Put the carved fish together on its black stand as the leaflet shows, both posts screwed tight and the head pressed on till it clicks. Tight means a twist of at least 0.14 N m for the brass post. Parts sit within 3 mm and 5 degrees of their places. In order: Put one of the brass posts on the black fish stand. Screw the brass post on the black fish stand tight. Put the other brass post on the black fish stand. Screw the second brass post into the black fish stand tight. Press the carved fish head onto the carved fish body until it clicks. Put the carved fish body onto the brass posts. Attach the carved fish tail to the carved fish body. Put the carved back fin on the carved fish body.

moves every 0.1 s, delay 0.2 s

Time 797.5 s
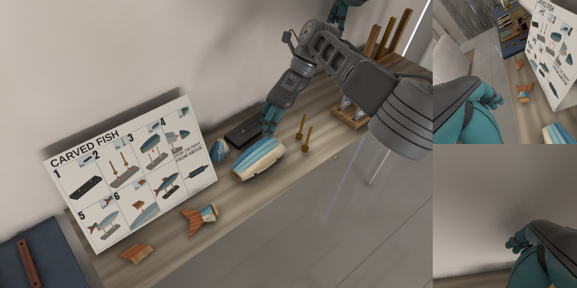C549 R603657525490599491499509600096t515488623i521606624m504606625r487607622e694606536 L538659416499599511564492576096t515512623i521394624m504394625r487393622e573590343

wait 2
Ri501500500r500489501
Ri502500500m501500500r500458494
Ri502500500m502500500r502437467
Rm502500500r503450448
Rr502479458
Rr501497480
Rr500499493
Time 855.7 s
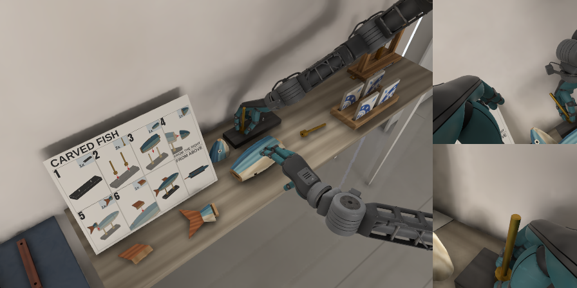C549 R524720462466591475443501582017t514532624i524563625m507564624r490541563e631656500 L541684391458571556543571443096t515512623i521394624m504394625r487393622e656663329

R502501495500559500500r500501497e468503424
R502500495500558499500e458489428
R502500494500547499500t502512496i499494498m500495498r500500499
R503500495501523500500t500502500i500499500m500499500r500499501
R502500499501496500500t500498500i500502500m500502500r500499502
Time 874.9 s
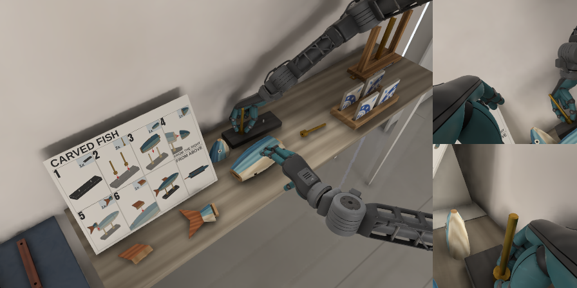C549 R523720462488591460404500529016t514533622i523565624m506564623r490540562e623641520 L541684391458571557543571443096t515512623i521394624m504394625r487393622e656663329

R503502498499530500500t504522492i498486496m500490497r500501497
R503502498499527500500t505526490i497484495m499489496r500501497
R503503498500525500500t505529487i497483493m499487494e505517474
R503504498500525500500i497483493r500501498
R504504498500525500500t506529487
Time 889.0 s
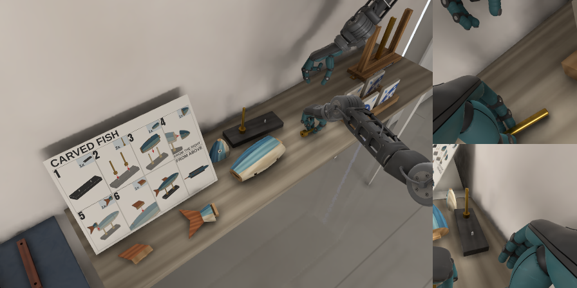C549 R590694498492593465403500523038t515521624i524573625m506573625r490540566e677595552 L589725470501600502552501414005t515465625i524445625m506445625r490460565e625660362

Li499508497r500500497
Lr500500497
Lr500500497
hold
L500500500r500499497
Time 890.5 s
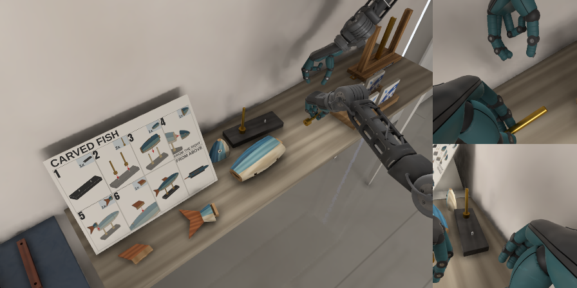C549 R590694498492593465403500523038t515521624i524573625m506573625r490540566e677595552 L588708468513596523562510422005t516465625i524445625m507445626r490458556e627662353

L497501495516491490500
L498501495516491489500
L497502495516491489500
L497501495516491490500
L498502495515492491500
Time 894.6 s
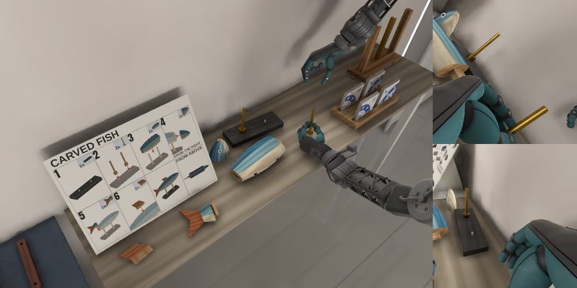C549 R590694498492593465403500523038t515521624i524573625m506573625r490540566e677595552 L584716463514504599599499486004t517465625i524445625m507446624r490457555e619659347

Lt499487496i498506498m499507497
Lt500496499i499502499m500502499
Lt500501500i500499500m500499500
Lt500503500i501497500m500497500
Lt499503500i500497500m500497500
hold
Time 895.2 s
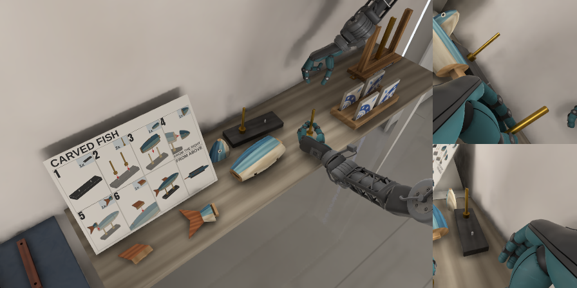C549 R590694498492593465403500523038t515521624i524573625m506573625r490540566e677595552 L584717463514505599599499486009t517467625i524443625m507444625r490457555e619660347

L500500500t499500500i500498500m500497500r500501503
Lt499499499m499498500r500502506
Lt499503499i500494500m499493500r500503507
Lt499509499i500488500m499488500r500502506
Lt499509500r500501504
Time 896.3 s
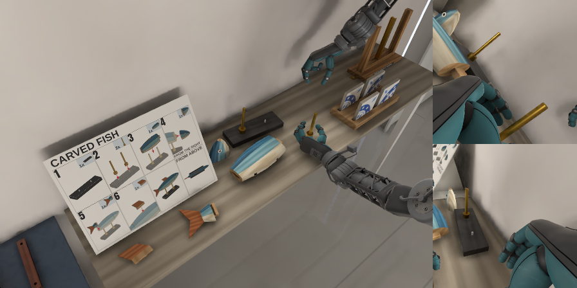C549 R590694498492593465403500523038t515521624i524573625m506573625r490540566e677595552 L584717463514505599599499486034t515478624i524428625m506429625r490460566e619660347

R496514475500498500500 L498499483
R495514473 L498498477
R495511479500499500500 L498494480
R496510482500498500500 L498481488
R496511480 L497468491500500501500t500506500i499494500m500494500
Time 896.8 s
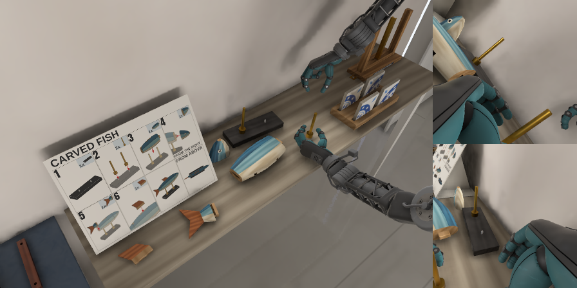C549 R588699489493593465402500521038t515521624i524573625m506573625r490540566e678609549 L583716456514505599599499486034t515478624i524428625m506429625r490460566e619659339

R497512478500499500500 L491464492498501505500t500518500i499482500m500482500e496491473
R496512478500498500500 L485468493496503509500t500528500i500472500m500471500e489489479
R495510481 L479478496495504512500t501526499i500476500m500472500e484489488
R496510482500499500500 L477487497494504514500t501517498e481489496
R497513478500498500500 L475491497494504516500i500494499
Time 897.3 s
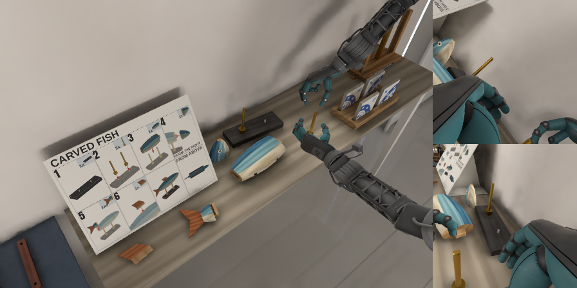C549 R586705478494593464402500517038t515521624i524573625m506573625r490540566e677623543 L578701452515511598598508484080t515500625i524405626m506405625r490460566e616654326

R496514474500498500500 L474492497493504517500t500503499i500497499
R496509482 L471492496492505518500
L470491497492505518500
L472492498492505517500
L476493498493504516500
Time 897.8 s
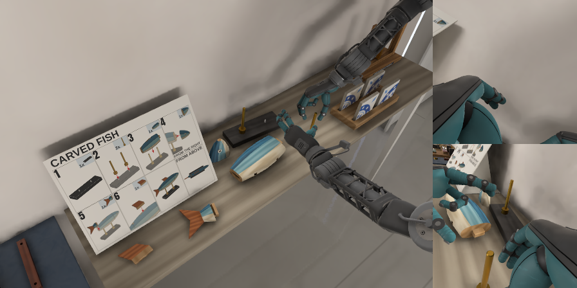C549 R584710467495593465401500515038t515521624i524573625m506573625r490540566e675632537 L562696449517530594588537472096t515512623i524394624m506394625r490460566e604647327

L475493497493504516500
L473491497492505517500
L471490498492505518500
L471491497492505518500
L475493497493505516500
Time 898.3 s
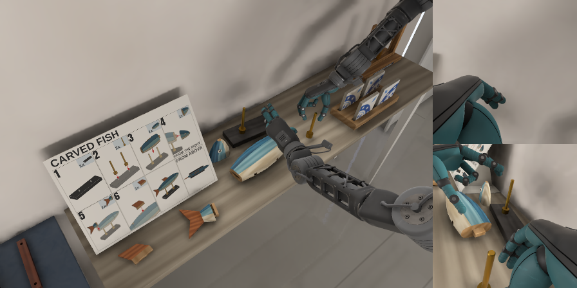C549 R584710468495593465401500515038t515521624i524573625m506573625r490540566e675632537 L549693448513546588572556459096t515512623i524394624m506394625r490460566e593639329

L477493498493504515500
L476492498493504516500
L473491497492505518500
L471491497492505518500
L472492497492505518500
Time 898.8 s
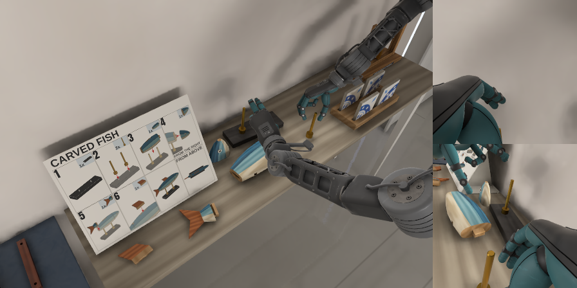C549 R585710468495593465401500515038t515521624i524573625m506573625r490540566e675632538 L533689447502561579544570444096t515512623i524394624m506394625r490460566e585630334

L470491497491505520500
L469491497490505521500
L479493498494504513500
L493498499
hold
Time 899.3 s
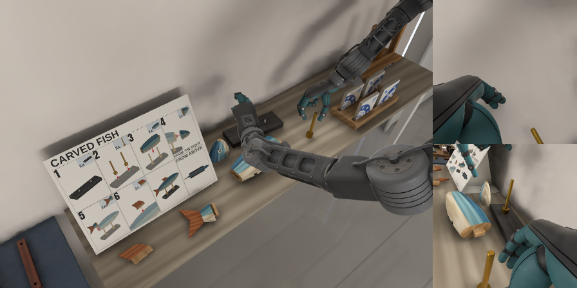C549 R584710468495593465401500515038t515521624i524573625m506573625r490540566e675632537 L518685445487570570516571431096t515512623i524394624m506394625r490460566e579623341

L500501500500499500500
hold
L500500500
hold
hold
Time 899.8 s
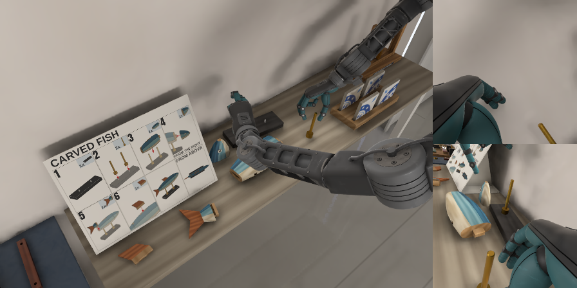C549 R584710468495593465401500515038t515521624i524573625m506573625r490540566e675632538 L518685445486570570515571431096t515512623i524394624m506394625r490460566e579623341

R500511496
R500521492
R500523490
R499521492
R499521493
R499520492e497511490
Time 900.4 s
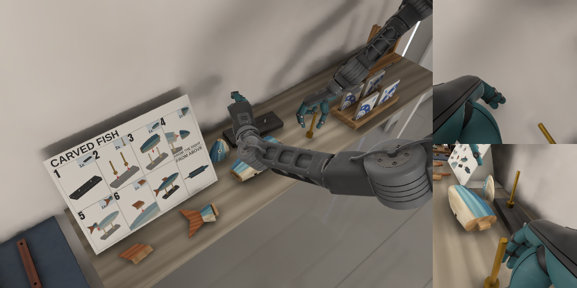C549 R584719464495593465401500515038t515521624i524573625m506573625r490540566e675638532 L518685445486570570515571431096t515512623i524394624m506394625r490460566e580623341

R499512495e497506495
hold
Rm500501500
R501500500500499500500t500506500i500495500m500495500
Rt500512500i500489500m500489500
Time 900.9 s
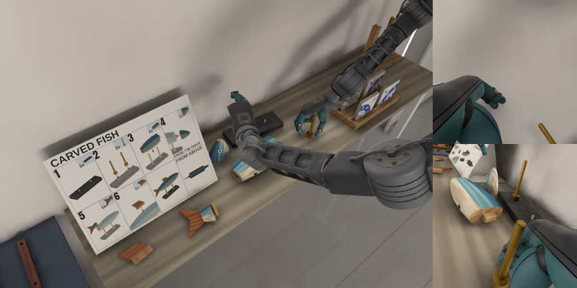C549 R584725462495593465401500515037t515521624i524573625m506573625r490540566e674642529 L518685445487570570515571431096t515512623i524394624m506394625r490460566e579623341

Rt500512500i500489500m500488500
Rt500502500i500498500m500499500
Rt501503498m500502499r500500499
R500501500t501511496i499499499m499498498r500500497
Rt502517494i499494498m499494497
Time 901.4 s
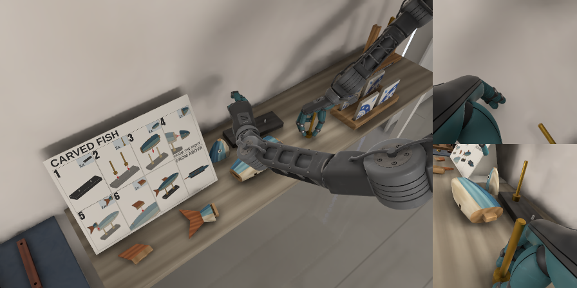C549 R584725462495593464401500514021t515530624i524566625m507566625r490540565e674641530 L518685445487570570515571431096t515512623i524394624m506394625r490460566e580623341

Rr500500497
Rt501515495i499490497m500491497r500500497
Rt501514496
Rr500500497
hold
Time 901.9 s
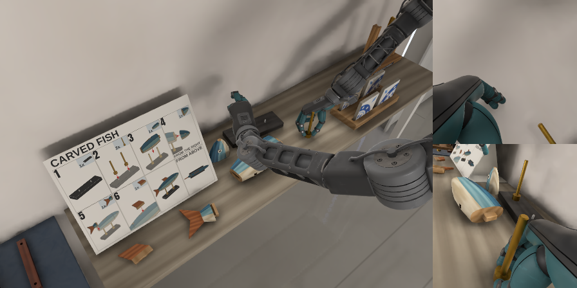C549 R584725462495593464401500514016t515533623i524565625m506564624r490540561e674642529 L518685445487570570515571431096t515512623i524394624m506394625r490460566e580623341

Rt501515495m500493498r500501497
hold
R500500499
Rr500501499
hold
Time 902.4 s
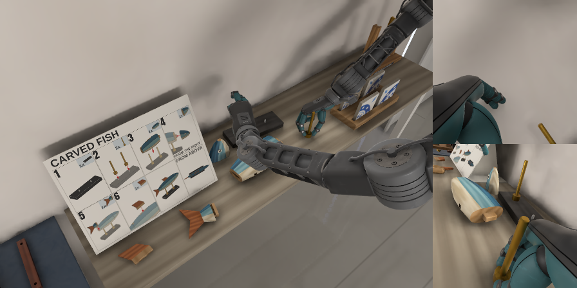C549 R584725462495593464401500514017t515532623i524564625m506564624r490542557e674642529 L518685445487570570515571431096t515512623i524394624m506394625r490460566e580623341

hold
Re497498502
Re489493507
Re483489511
Re481488511
Re481488510
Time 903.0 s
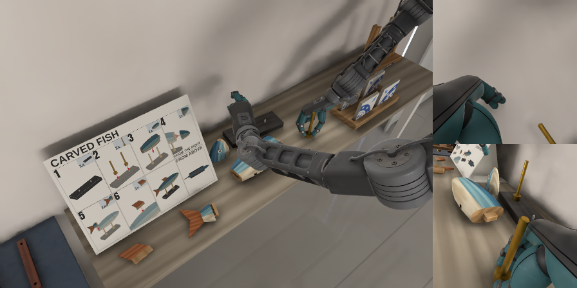C549 R584725462495593465401500514016t515532623i524564625m506563624r490542556e670639532 L518685445487570570515571431096t515512623i524394624m506394625r490460566e580623341

Re481488509
Re481488508
Re481488507
Re481488505
Re482489504
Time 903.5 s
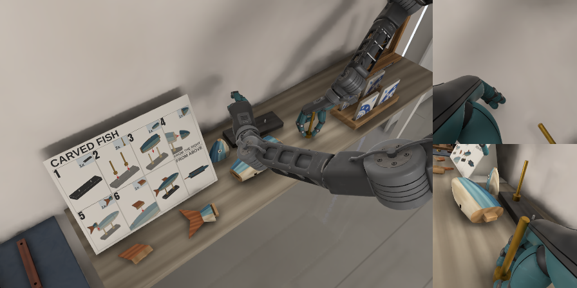C549 R584725462495593464401500514016t515532623i524564625m506564624r490542556e660633537 L518685445486570570515571431096t515512623i524394624m506394625r490460566e579623341

hold
hold
hold
R495488500501501501500
R488478501e493490505
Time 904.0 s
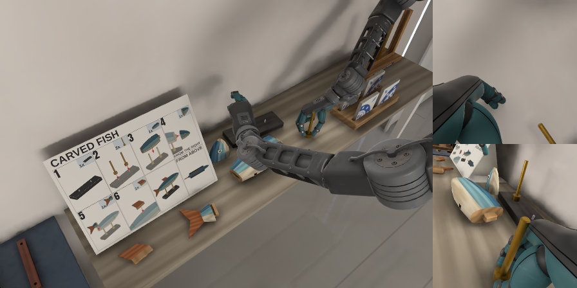C549 R584725462495593464401500514017t515532623i524564625m506564625r490542556e655630538 L518685445487570570515571431096t515512623i524394624m506394625r490460566e580623341

R472478503502502503500e486492502
R460484504503503505500
R462489503503502504500
R471492504503502502500
R473492507502503502500
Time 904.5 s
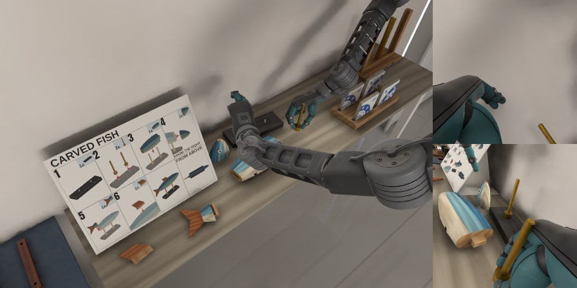C549 R569716464489594469402494518016t515532623i524564625m506564625r490542556e649628537 L518685445486570570515571431096t515512623i524394624m506394625r490460566e580623341

R472492508502503502500
R472493508501503501500
R475494509501503500500e486496497
R479496509501503500500e487495497
R482497510500503499500
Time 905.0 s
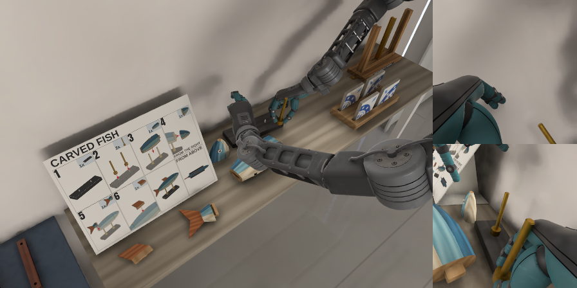C549 R553712469485595473403491523016t515532623i524564625m506564625r490542556e642628535 L518685445486570570515571431096t515512623i524394624m506394625r490460566e579623341

R484500510499503498500
R484501511499503497500t502515495m500492497r500501499
R489504508499503498500
R494505505499502499500
R499504502
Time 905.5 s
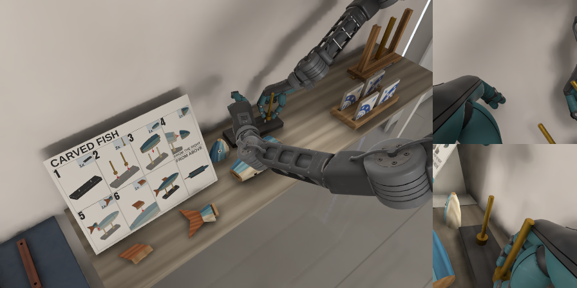C549 R546713474487595472404495528016t515532623i524564625m506564625r490543556e637627534 L518685445486570570515571431096t515512623i524394624m506394625r490460566e580623341

R499501501
hold
hold
R500501500501500499500
R500502500501500498500
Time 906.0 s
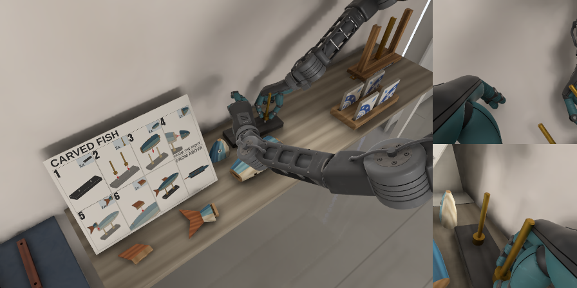C549 R546714474487595472404496529016t515532623i524564625m506564625r490543555e637627533 L518685445487570570515571431096t515512623i524394624m506394625r490460566e580623341

R499502501502500498500
R500503501
R500502500501500499500
hold
hold
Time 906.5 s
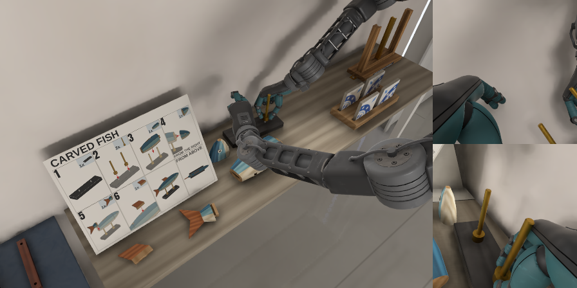C549 R546716474490596474404498529016t515532623i524564625m506563625r490543555e636627532 L518685445487570570515571431096t515512623i524394624m506394625r490460566e580623341

hold
R500501502
R500502502
R500503502
R500503500
R500503500
